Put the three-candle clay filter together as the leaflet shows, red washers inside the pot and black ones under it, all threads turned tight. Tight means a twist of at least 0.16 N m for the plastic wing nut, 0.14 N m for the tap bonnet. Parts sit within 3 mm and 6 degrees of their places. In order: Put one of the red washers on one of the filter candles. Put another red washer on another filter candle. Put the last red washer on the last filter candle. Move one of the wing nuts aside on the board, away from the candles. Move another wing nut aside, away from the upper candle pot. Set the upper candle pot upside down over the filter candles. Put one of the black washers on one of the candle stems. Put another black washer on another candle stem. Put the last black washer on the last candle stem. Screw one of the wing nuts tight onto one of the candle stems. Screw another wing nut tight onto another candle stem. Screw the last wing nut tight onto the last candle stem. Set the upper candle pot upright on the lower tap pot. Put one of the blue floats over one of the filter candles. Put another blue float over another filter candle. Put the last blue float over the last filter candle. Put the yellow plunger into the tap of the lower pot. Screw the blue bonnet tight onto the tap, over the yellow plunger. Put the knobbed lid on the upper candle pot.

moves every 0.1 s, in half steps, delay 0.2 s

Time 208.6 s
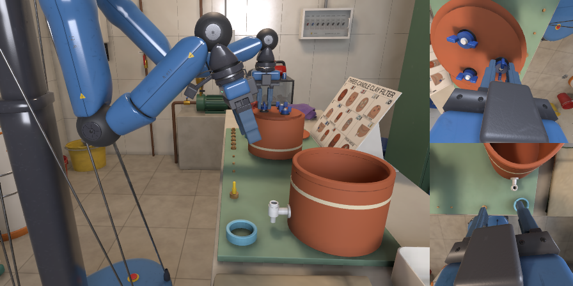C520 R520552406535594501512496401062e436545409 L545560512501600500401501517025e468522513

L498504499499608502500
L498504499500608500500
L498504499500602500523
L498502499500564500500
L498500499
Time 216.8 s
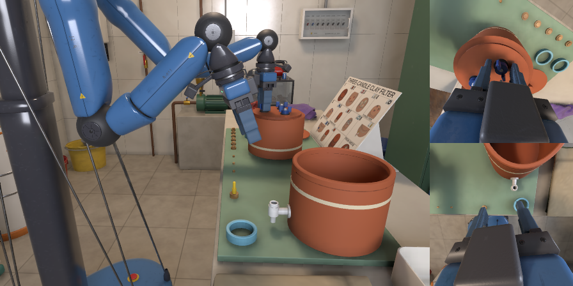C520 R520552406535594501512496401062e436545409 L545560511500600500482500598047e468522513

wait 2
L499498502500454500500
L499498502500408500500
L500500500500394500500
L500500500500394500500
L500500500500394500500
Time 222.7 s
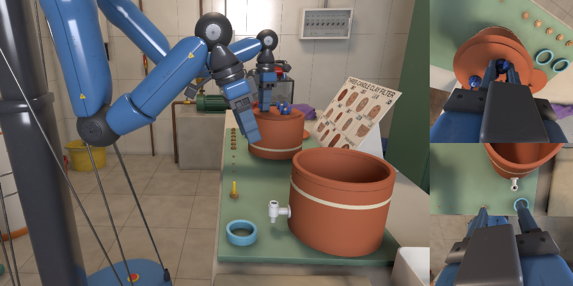C520 R520552406535594501512496401062e436545409 L545560512501600500481500598027e468522513

hold
hold
hold
L500498500500454500500
L500498500500408500500
L500498500500394500500
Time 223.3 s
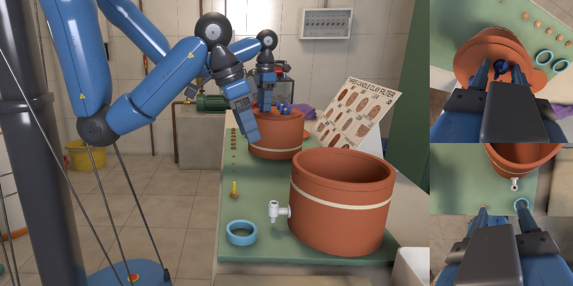C520 R520552406535594501512496401062e436545409 L545560512501600500481500598048e468522513

L500500500500392500500
L500500500500392500500
L500500500500394500500
L500500500500394500500
L500500500500392500500
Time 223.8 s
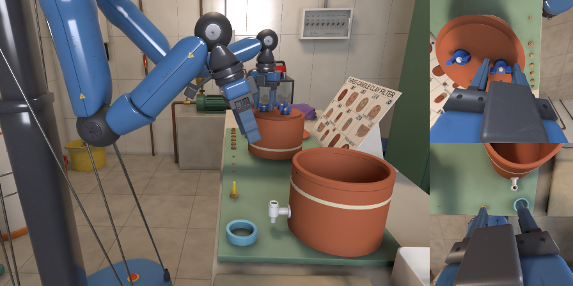C520 R520552406535594501512496401062e436545409 L545560512501600500408500540048e468522513

L498498499500392500500
L498498499500394500500
L499500502500394500500
L499500502500392500500
L500500500500392500500
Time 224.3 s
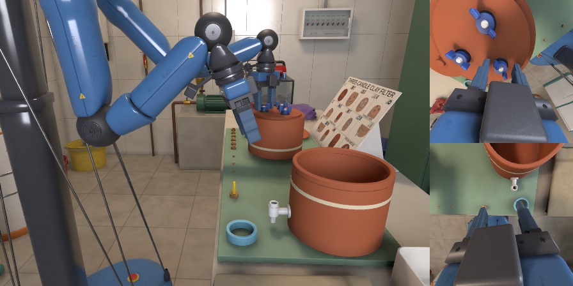C520 R520552406535594501512496401062e436545409 L545560511500600501418501442048e468522513

L500500500498392499500
L500498500498392499500
L500498500500394500500
L500500500500394500500
L498500499500392500500
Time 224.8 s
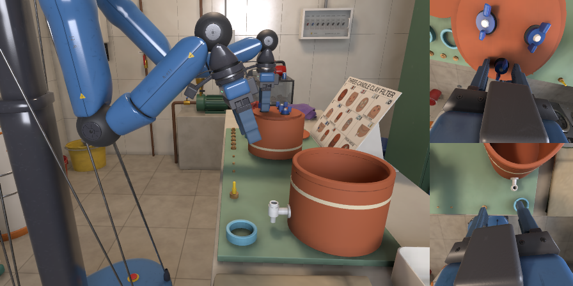C520 R520552406535594501512496401062e436545409 L545560512500600500509500400048e468522513

L500500500500392500500
L500498500500394500500
L500500500500394500500
L500500500500392500500
L500500500500392500500
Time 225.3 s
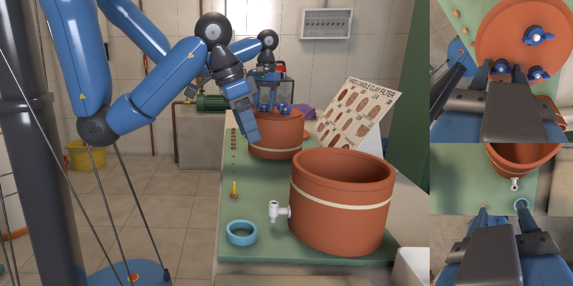C520 R520552406535594501512496401062e436545409 L545560512500600500590500456048e468522513

L498500499500392500500
L498500499500394500500
L500498500500392500500
L499498502500392500500
L499500502501400498500
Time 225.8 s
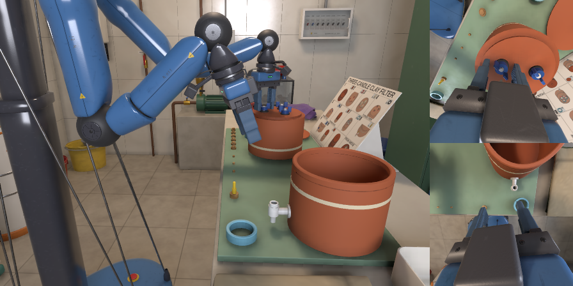C520 R520552406535594501512496401062e436545409 L545560511499600500584501555048e468522513

L500500500501440498500
L501498498500480500500
L500498500
L500500500500500500472
hold
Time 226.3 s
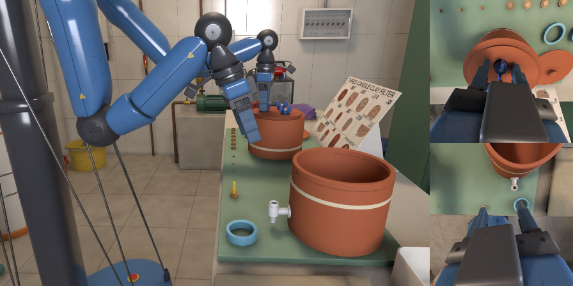C520 R520552406535594501512496401062e436545409 L545560512500600500529500596048e468522513

hold
hold
hold
hold
hold
hold
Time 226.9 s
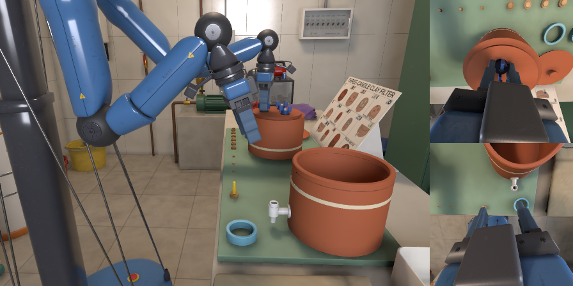C520 R520552406535594501512496401062e436545409 L545560512500600500529500596025e468522513

L498500499500508500493
L498500499500546500504
L498500499500586500500
L498500499500604500500
L498500499500608500500
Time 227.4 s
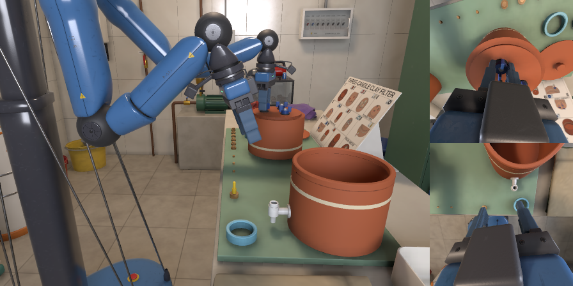C520 R520552406535594501512496401062e436545409 L545560512500600500552500586025e468522513

L498500499499608502500
L497500501499608502500
L497500501500608500500
L498500499500606500500
L498500499499606502500
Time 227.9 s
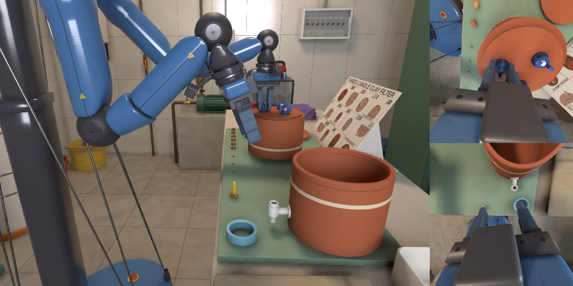C520 R520552406535594501512496401062e436545409 L545560512500600500600500499025e468522513

L498500499499608502500
L499500502500608500500
L499500502500608500500
L498500499500608500500
L498500499500608500500
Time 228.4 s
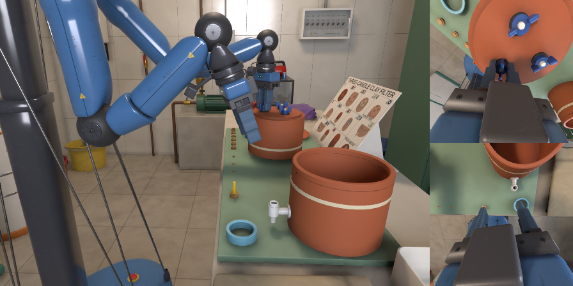C520 R520552406535594501512496401062e436545409 L545560512500600500550500414025e468522513

L498500499500608500500
L498500499500606500500
L500500500500606500500
L500500500500608500500
L499500502500608500500
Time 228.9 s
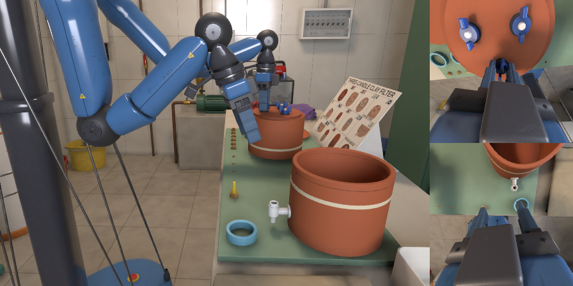C520 R520552406535594501512496401062e436545409 L545560512500600500452500412025e468522513

L497500501500608500500
L498500499500608500500
L498500499500608500500
L498500499500608500500
L498500499500608500500
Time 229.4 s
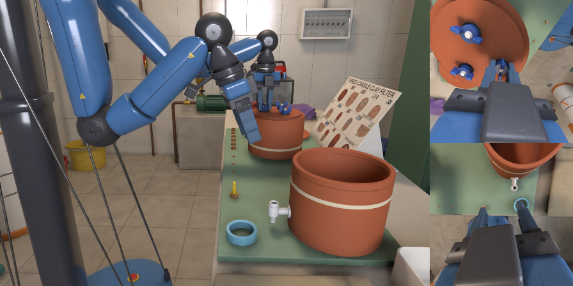C520 R520552406535594501512496401062e436545409 L545561512500600500400500497025e468522513

L498500499500608500500
L498500499500608500500
L498500499500608500500
L497500501500598500523
L499500502500560500500
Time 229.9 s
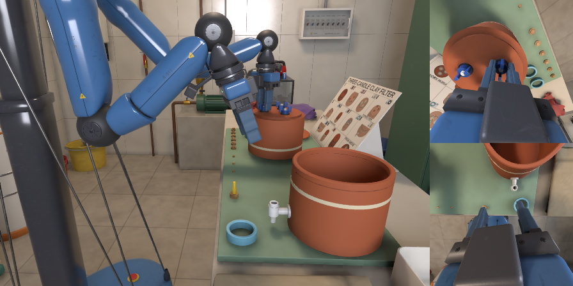C520 R520552406535594501512496401062e436545409 L545561512500600500447500585025e468522513

L500498500500522500500
hold
hold
hold
L500500500
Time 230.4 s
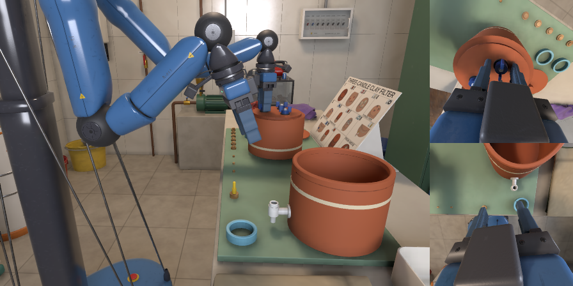C520 R520552406535594501512496401062e436545409 L545561512500600500482500598048e468522513

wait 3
L499498502500454500500
L499500502500408500500
L500500500500392500500
L498500499500392500500
L498498499500392500500
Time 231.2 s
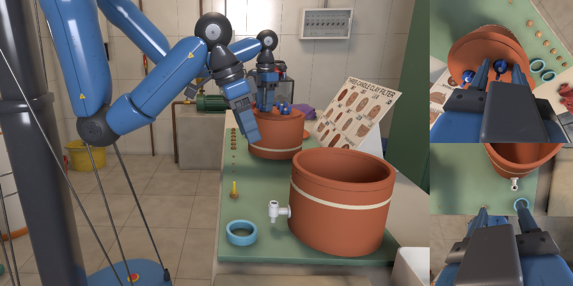C520 R520552406535594501512496401062e436545409 L545561512500600500449500586048e468522513

L500498500500392500500
L500500500500392500500
L500500500500392500500
L500500500500394500500
L500498500500394500500
